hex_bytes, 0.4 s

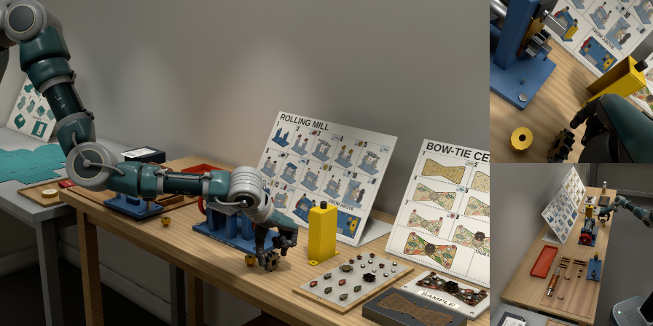R 66 616 1272, 0 100 0, 71 0 70, 37, tips 15 11 124, 15 83 125, 6 43 74, -10 40 66, -22 39 59. Base. Camera 648, 0 29 96, 100 0 0

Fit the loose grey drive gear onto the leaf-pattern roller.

80980287C8008008009E7800800800800800800800800800800800800800800800800800800
